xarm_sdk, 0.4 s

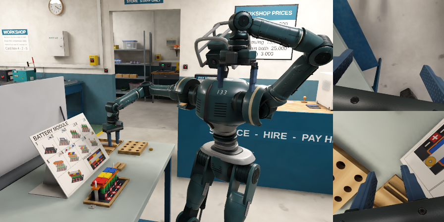R 371 -486 93, 1 0 -100, 100 4 1, 40. L 329 255 494, 0 0 -100, 0 100 0, 110. Base. Camera 1078 711 610, -67 -71 -23, -73 68 1
right.set_servo_cartesian([371.1, -486.2, 93.0, 179.7, 0.2, 92.2])
right.set_gripper_position(307)
left.set_servo_cartesian([329.4, 254.6, 493.8, -180.0, 0.0, -180.0])
left.set_gripper_position(850)
base.move(0.0, 0.0, 0.0)

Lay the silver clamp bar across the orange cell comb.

right.set_servo_cartesian([346.6, -583.2, 87.5, 179.9, 0.4, 112.4])
left.set_servo_cartesian([329.7, 254.7, 493.7, -180.0, 0.0, -180.0])
base.move(-0.2, 0.0, 0.0)
